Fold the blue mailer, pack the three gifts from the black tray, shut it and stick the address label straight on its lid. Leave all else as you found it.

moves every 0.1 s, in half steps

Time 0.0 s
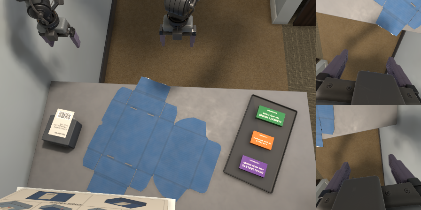C569 R398715397500600500400500507094e385617463 L506712392500600500400500507094e563686454

hold
L499500498
L499498489495500498500
L498492471486498499500
L497486454478496498500
L492480436470496499500e508490477
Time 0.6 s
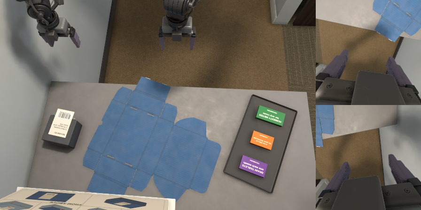C569 R398715397500600500400500507094e385617463 L506710386501600491400502506094e565685451

L486470421462496501500e511488474
L478458411455496505500e516482463
L471448402450496509500e521476456
L461438400448500513500e524470452
L449428405447506520500e526466451
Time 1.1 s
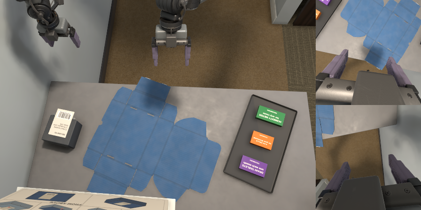C569 R398715397500600500400500507094e385617463 L499698361497587450400498502094e569679441

L438422413448512526500e529462450
L431422429456518531500e532458446
L427426447464524534500e533452445
L428434465475530534500e534446447
L432448485487534535500e535440448
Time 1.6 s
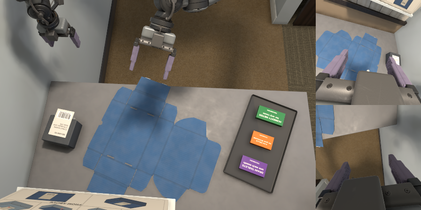C569 R398715397500600500400500507094e385617463 L480678344466558426406475524094e577666426

L445464503501536531500e536438453
L465482515516534528500e536434457
L486494524528530521500e537428459
L508502527539522513500e534426463
L530506525546514509500e532426466
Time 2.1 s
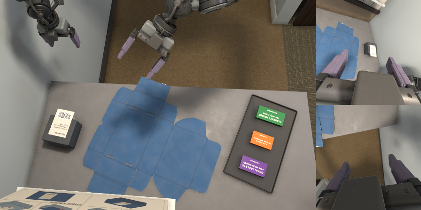C569 R398715397500600500400500507094e385617463 L472673347437555446423452541094e586648414

L546504520549506502500e531426474
L558504518549498498500e527428478
L564500517548492496500e525434484
L566498516546488493500e521442488
L562492513542486493500e515448490
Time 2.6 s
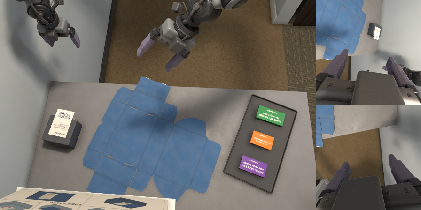C569 R398715397500600500400500507094e385617463 L486674352436572473423438516094e594630409

L557490512537486493500e515454494
L550490511531486494500e513460495
L542492509524488494500e510470497
L529492507518492495500e503478498
L514496504510496497500
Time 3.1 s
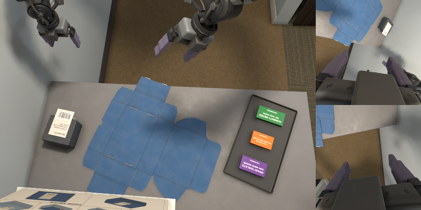C569 R398715397500600500400500507094e385617463 L500671355443581489420442487094e597621408

hold
L501502502
hold
hold
hold
R502498492498500501500
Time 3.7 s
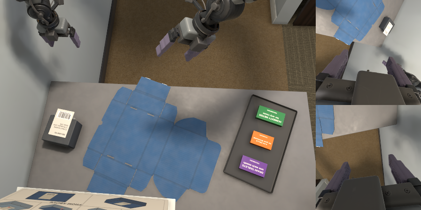C569 R398715397500600500400500507094e385617463 L501671355444582490419443485094e597620408

R506492474494502501500
R513482449489504504500
R524472423484504504500e517506472
R536462400478506505500e523510462
R547452383472510504500e529510454
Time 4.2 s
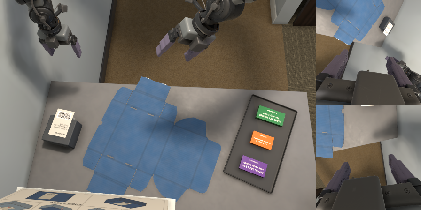C569 R403709380496599488401498511094e389618456 L501671355444582490419443485094e597621408

R559440367469512501500e535508451 L500498500
R571430360465516499500e542514444
R586418358462520494500e549520443
R595412363461524487500e555518442
R602410370463528482500e560522444
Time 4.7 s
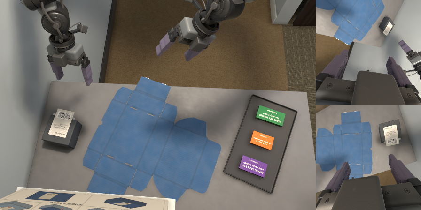C569 R421691346495592460403506525094e401621441 L501671355444582490419443485094e597620408

R604412383465532478500e567526444
R603416397468534472500e569528451
R598426416474536466500e572530456
R588440433482538464500e573530462
R583458447489540463500e573530466
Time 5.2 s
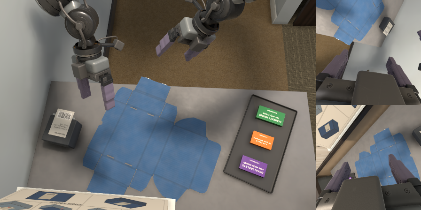C569 R451667317501577437425542551094e421628428 L501671355444582490419443485094e597620408

R575476463495538462500e572534474
R567492477501536461500e569534480
R559504488506534465500e560526485
R554516495508530468500e558526489
R548522501510526472500e549522493
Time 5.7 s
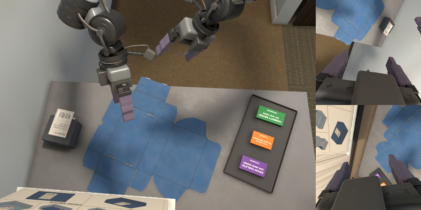C569 R469666311506578437464560571094e439636422 L501671355444582490419443485094e597621408

R541524505511520475500e543516495
R535522506510516481500e534510495
R526518506509512488500e527512499
R516510505505508493500e518508499
hold
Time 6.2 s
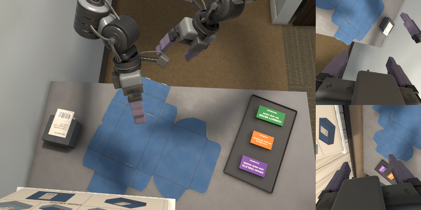C569 R477671312510582443484558580094e448640421 L501671355444582490419443485094e597620408

hold
R500500500
hold
hold
B499494494
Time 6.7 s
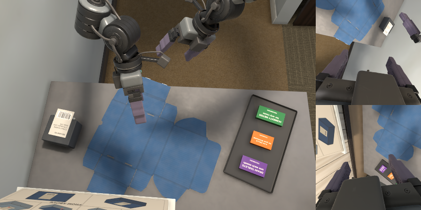C569 R478671312510582443485558580094e448640421 L501671355444582490419443485094e597620408

B498482482
B497471471
B497469470
B498479480
hold
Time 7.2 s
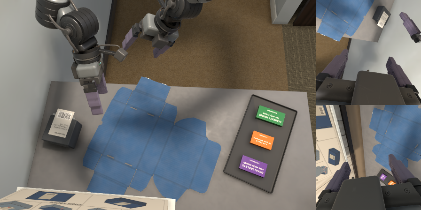C569 R448671319505582443492558581094e429640430 L475671361443582495419442492094e577620405

hold
hold
hold
hold
hold
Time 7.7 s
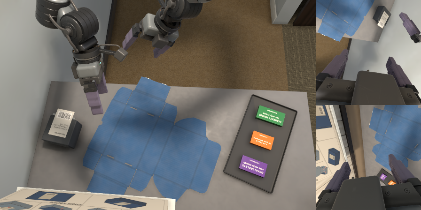C569 R450671319505582443492558581094e429640430 L477671360443582494418443492094e577620405

hold
hold
R500502500 L500502500
R500506500e500506500 L500506500e500506500
R500514500e500514500 L500514500e500514500
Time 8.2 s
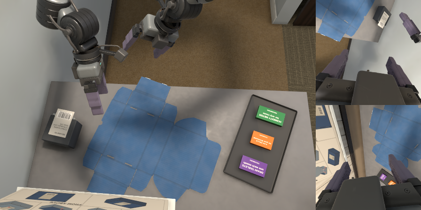C569 R450672319505582443492558581094e429640430 L477672360443582494418443492094e577621405

R500522500e500524500 L500522500e500522500
R500530500e500530500 L500528500e500530500
R500536500e500536500 L500536500e500536500
R500542500e500540500 L500542500e500540500
R500548500e498544501 L500548500e500546500
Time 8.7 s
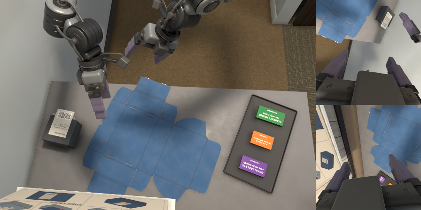C569 R450682319505582443492558581094e429649430 L477682360443582495418443492094e577630405

R500552500e499548503 L500554500e500550500
R500546500e499546503 L500548500e500546500
R501540502e500542500 L500538500e500540500
R500540500e500542500 L500538500e500540500
R500540500e500540500 L500540500e500540500
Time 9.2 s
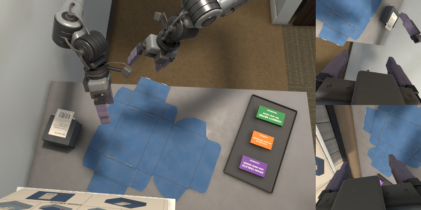C569 R450695319505582443492558581094e429661431 L477695360443582495418443492094e577642405

R500540500e500538500 L500540500e500540500
R500538500e500538500 L500538500e500538500
R500536500e500538500 L500536500e500536500
R500536500e500538500 L500536500e500536500
R500538500e500538500 L500538500e500538500
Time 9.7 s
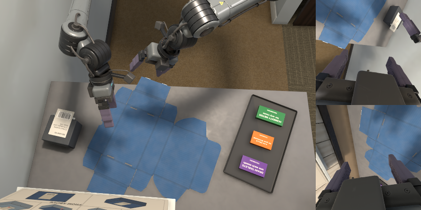C569 R450704319505582443492558581094e429672431 L477704360443582494418443492094e577653405

R500538500e500538500 L500538500e500538500
R500538500e500538500 L500538500e500538500
R500538500e500538500 L500538500e500538500
R500538500e500538500 L500538500e500538500
R500538500e500538500 L500538500e500538500
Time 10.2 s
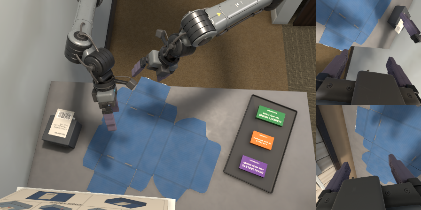C569 R450716319505582443492558581094e429682431 L477716360443582494418443492094e577663405

R500538500e500538500 L500538500e500538500
R500538500e500538500 L500538500e500538500
R500538500e500538500 L500538500e500538500
R500538500e500536500 L500536500e500538500
R500536500e500536500 L500536500e500536500
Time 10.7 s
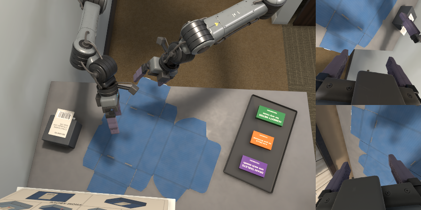C569 R450726319505582443492558581094e429693431 L477726360443582494418443492094e577674405

R500536500e500536500 L500536500e500536500
R500536500e500536500 L500536500e500536500
R500534500e500536500 L500536500e500534500
R500534500e500536500 L500534500e500534500
R500536500e500536500 L500536500e500536500
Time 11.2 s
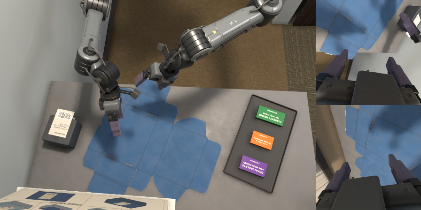C569 R450736319505582443492558581094e429703431 L477736360443582494418443492094e577683405

R500534500e499534498 L500534500e500536500
R500540500e500538500 L500540500e500540500
R500538500e500538500 L500538500e500538500
R500536500e500538500 L500536500e500536500
R499538498e500540500 L500538500e500538500
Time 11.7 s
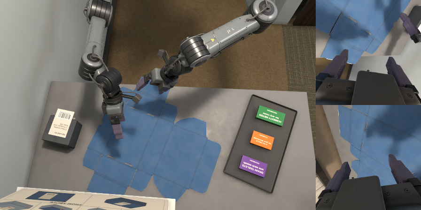C569 R450746319505582443492558581094e429713431 L477746360443582494418443492094e577694405

R500540500e500540500 L500540500e500540500
R501538502e500538500 L500538500e500540500
R500532500e501534497 L500532500e500536500
R499524498e501530497 L500526500e500530500
R500516500e501522497 L500516500e500520500
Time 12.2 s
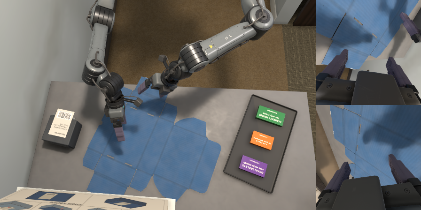C569 R450755319505582443492558581094e429723430 L477755360443582494418443492094e577704405

R500510500 L500510500
hold
hold
hold
hold
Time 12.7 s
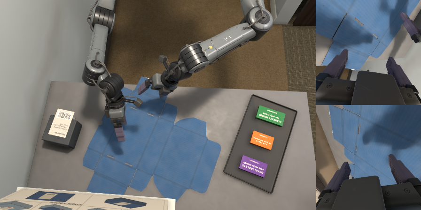C569 R450756319505582443492558581094e429724430 L477756360443582494418443492094e577705405

R513528486500500500460 L490528494500500500460
R527556471500500500460 L479554487500500500460
R532558471500500500460 L477558488500500500460
R524548477 L481546490
R517534481500498500460 L487536493500498500460
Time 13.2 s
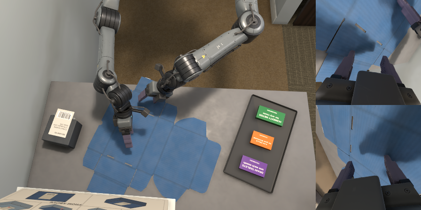C569 R456768313505582443492557582067e435723429 L472768358443582495418443492057e571710405

R511524487500500500460 L491524496500498500460
R505522493500500500460 L495522496498500501460
R502528499500500500460 L499526498498500501465
R501524502500500500469 L501526502
R501520502 L500520500
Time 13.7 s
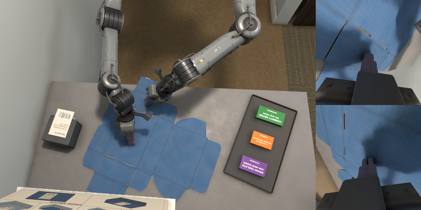C569 R457774312506582443492557582000e438723428 L471774357443582494419442492000e570713406

R500514500 L499514498
R500514500 L500512500
R500514500500500500500 L501514502
hold
L502512503
hold
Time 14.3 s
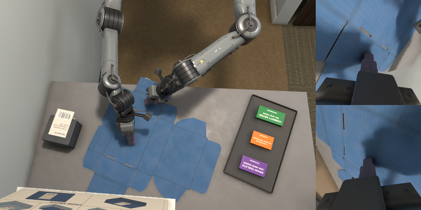C569 R457775311506582443492558581000e438724428 L471775357442581494419442492000e570714406

R500512504
R502510512502498499500 L509514509
R505510522502494499500 L520514519
R512510546502488499500 L540516535
R516512566503484501500e457554530 L558516550503500496500e564508508
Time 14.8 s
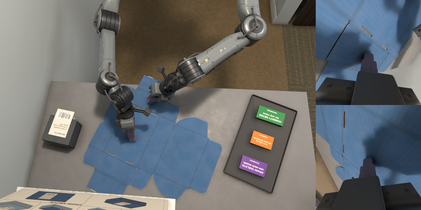C569 R458774316510581443487558580000e434729431 L475774360441581493420441492000e576716406

R523512579503480501500e459552534 L570518557504498495500
R525512582503478501500 L578518555
R528512580503476501500 L583518547503496496500
R534512575503476501500 L586518539503494496500
R534512561503478501500 L581518526503494496500
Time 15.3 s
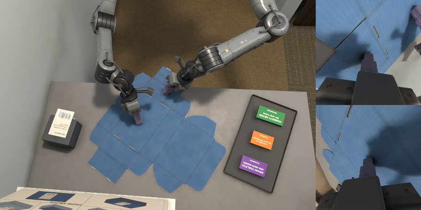C569 R464774334519581445472558576000e426742440 L492774369441581491420441489000e598719411

R531512547503482501500 L569518517
R519512531504488500500 L544518510503498494500
hold
L514516508503498496500
R504510507
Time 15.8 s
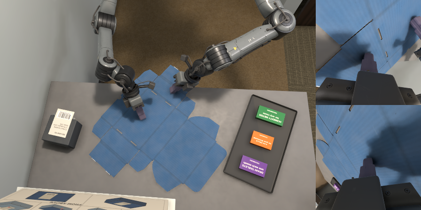C569 R468774339524582447466558574000e426745442 L499775371442581490420441487000e604719414

hold
hold
R502500503 L506502503
R503492496 L500492504501504493500
R506488469500500500500 L485486527496522480500
R508490445 L471484550491544466500e430448464
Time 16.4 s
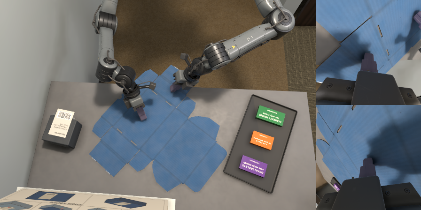C569 R469773337525582448465557574000e428742439 L499773374447585493416447493000e600716412

R504498457 L464486559489554460500e413438463
R500508484 L466492562489556460500e401420466
R499516503e498502501 L469500568489556460500e394402474
R500516504 L472504566489554460500e384396489
L472504561488554458500e369398504
